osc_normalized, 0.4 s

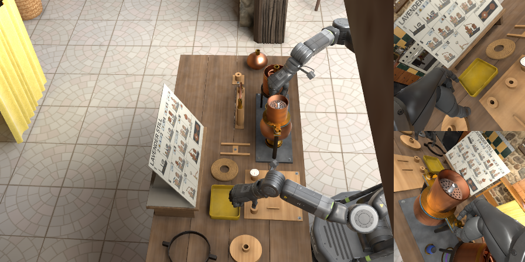R 444 -301 204, 1 -3 -100, 94 34 -1, 8, tips 15 32 124, 16 64 125, 6 45 65, -10 43 57, -21 42 52. L 660 151 125, 1 -1 -100, -91 42 -2, 49, tips 15 -3 125, 15 -90 125, 6 -44 74, -10 -41 66, -22 -39 59. Base. Camera 830 1100 1636, -1 -66 -75, -99 8 -5

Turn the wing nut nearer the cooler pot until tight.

[-0.018, -0.011, -0.002, 0.037, -0.049, 0.001, 0.21, 0.000, -0.134, 0.000, -0.001, 0.136, 0.001, -0.004, -0.006, 0.052, 0.001, -0.026, 0.037, -0.004, -0.006, 0.030, 0.000, 0.000, 0.000, 0.000, 0.000, 0.000, -0.01, 0.000, 0.000, 0.000, 0.000, 0.000, 0.000, 0.000, 0.000, 0.000, 0.000, 0.000, 0.000, 0.000, 0.000, 0.000, 0.000, 0.000, 0.000]
